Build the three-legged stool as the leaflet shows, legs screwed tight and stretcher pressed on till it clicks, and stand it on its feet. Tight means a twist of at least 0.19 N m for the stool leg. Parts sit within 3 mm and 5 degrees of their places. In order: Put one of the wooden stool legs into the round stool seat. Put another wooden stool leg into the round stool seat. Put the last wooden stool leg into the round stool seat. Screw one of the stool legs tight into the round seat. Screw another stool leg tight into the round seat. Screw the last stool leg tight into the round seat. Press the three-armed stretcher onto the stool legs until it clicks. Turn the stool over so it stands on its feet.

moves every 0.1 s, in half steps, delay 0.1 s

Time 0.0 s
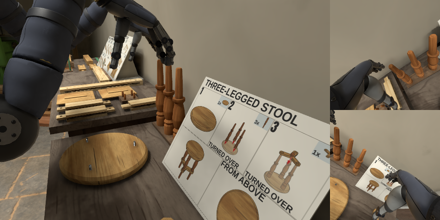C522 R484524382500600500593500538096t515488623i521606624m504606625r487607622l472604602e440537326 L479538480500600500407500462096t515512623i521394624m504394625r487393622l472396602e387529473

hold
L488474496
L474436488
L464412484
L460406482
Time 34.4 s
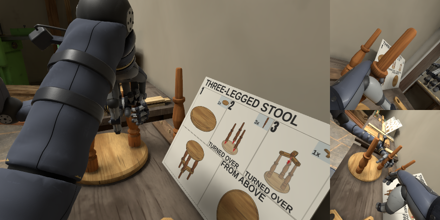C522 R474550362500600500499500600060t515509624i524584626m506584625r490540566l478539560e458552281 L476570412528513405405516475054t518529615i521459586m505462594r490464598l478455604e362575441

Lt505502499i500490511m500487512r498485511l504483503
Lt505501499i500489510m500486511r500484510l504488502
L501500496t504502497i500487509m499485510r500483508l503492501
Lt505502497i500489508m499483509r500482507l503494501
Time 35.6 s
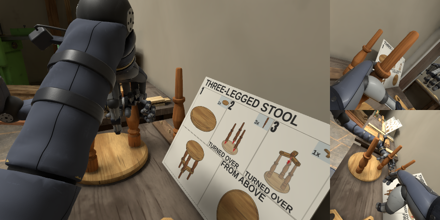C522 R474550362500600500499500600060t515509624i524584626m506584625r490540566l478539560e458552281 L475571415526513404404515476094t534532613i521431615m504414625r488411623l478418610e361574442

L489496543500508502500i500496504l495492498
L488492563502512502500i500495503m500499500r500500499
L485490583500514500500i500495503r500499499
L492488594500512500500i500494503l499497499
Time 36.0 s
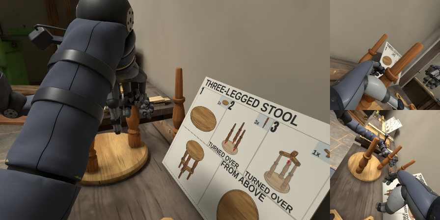C522 R474550362500600500499500600060t515509624i524584626m506584625r490540566l478539560e458552281 L472570425520513403403513482096t540529614i521425620m504410625r488410622l474410609e363572448

L507490590500508500500t500504497i500494502
L538500567500492500500i500494502e543472523
L571510537500474500500i500494502e541488498
L586514521502464500500i500495502
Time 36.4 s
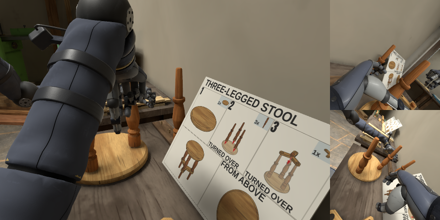C522 R474550362500600500499500600060t515509624i524584626m506584625r490540566l478539560e458552281 L475568444517512402402514485096t541531612i521418623m504409626r488409622l473408608e371565456

L588514519502462500500i500494501
L588516521500462500500
L582516521500464500500
L553512512500476502500
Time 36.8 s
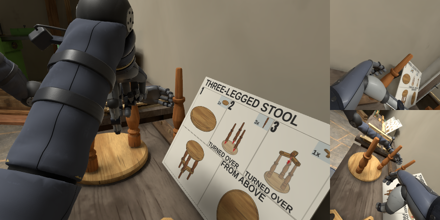C522 R474550362500600500499500600060t515509624i524584626m506584625r490540566l478539560e458552281 L494571449541512410409514460096t541532611i521411625m504409626r488409622l473408608e381564451

hold
hold
hold
hold
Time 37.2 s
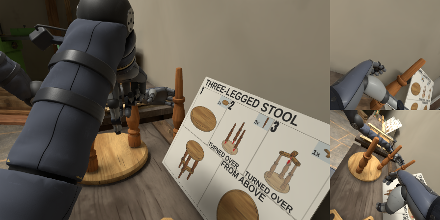C522 R474550362500600500499500600060t515509624i524584626m506584625r490540566l478539560e458552281 L501573451550512414414513451096t541532611i521410625m504409626r488409622l473408608e385563448

hold
L503500496
hold
hold
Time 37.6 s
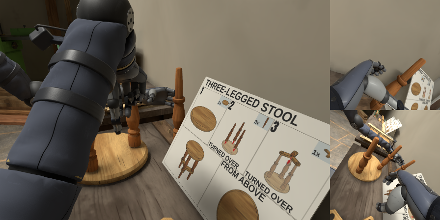C522 R475550362500600500499500600060t515509624i524584626m506584625r490540566l478539560e458552281 L502573450551512415414513451096t541532611i521410625m504409626r488409622l473408608e385564448

hold
L516504474
L532508448
L541510429
